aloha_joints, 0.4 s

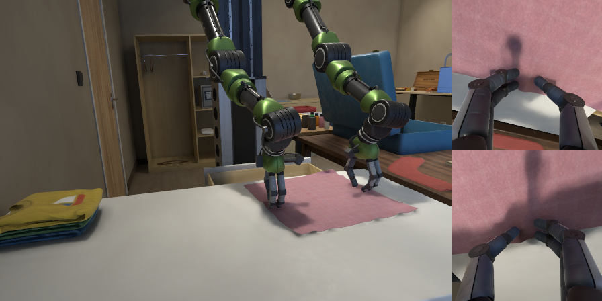R joints -5 32 38 10 -109 15, 550 -165 817, 0 0 -100, 98 -19 0, 23, tips 0 -21 145, 12 20 146, -12 20 146. L joints -8 36 30 12 -105 17, 559 136 817, 0 0 -100, -98 -18 0, 24, tips 0 21 146, 12 -20 146, -12 -20 146. Torso joints 748. Base. Camera 1226 -517 1149, -92 30 -24, 32 95 -4
[-0.133, 0.634, 0.532, 0.202, -1.833, 0.296, 0.19, 0.000, 0.021, 0.146, 0.012, -0.020, 0.146, -0.012, -0.020, 0.146, -0.080, 0.558, 0.668, 0.181, -1.899, 0.268, 0.18, 0.000, -0.021, 0.145, 0.012, 0.020, 0.146, -0.012, 0.020, 0.146, 0.748, 0.000, 0.000, 0.000]

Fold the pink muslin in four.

[-0.132, 0.632, 0.530, 0.201, -1.829, 0.294, 0.08, 0.000, 0.013, 0.145, 0.012, -0.014, 0.146, -0.012, -0.013, 0.146, -0.080, 0.557, 0.662, 0.180, -1.891, 0.267, 0.09, 0.000, -0.015, 0.145, 0.012, 0.014, 0.146, -0.012, 0.013, 0.146, 0.748, 0.000, 0.000, 0.000]
